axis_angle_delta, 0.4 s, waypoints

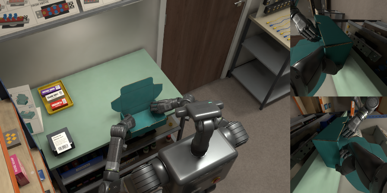R 495 -122 916, 73 7 -68, -5 100 5, 25, tips 9 28 122, 20 64 123, 4 71 123, -12 75 122, -28 77 109. L 504 92 882, 73 6 -68, 3 99 11, 3, tips 15 -38 124, 21 -56 125, 5 -56 124, -12 -54 120, -27 -55 109. Base. Camera -396 459 2360, 54 -30 -78, -47 -88 2

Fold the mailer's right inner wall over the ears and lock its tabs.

right position: -0.2 0.0 -1.5; rotation: -0.94 0.31 0.13 2.9; gripper: 0.2; thumb: 0.9 2.3 -0.6; index: 0.0 -0.9 -0.1; middle: 0.0 -0.7 0.0; ring: 0.0 -0.9 0.0; little: 0.0 -0.9 0.0
left position: -0.1 -0.1 -0.7; rotation: -0.17 0.91 -0.37 0.6; gripper: 0.0; thumb: 0.6 -3.9 -2.2; index: -0.2 2.2 -1.2; middle: 0.0 0.6 -0.3; ring: 0.1 0.5 -0.2; little: 0.0 0.0 0.0
base: 0.0 0.0 0.0
